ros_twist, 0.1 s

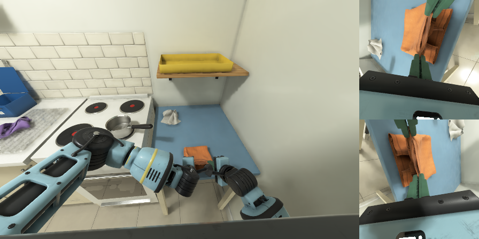R 416 -176 882, 71 24 -66, 67 4 74, 3. L 417 -76 881, 68 -19 -71, -72 -2 -69, 2. Base. Head -3 40. Camera 101 -4 1449, 76 -4 -64, -5 -100 0

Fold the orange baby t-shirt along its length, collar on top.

right_twist: {linear: {x: -0.049, y: 0.000, z: 0.004}, angular: {x: 0.07, y: -0.24, z: 0.00}}
right_gripper: {position: 0.004}
left_twist: {linear: {x: -0.047, y: 0.003, z: 0.010}, angular: {x: 0.01, y: -0.29, z: 0.00}}
left_gripper: {position: 0.000}
cmd_vel: {linear: {x: 0.000, y: 0.000}, angular: {z: 0.00}}
head: {pan: 0.00, tilt: 0.00}
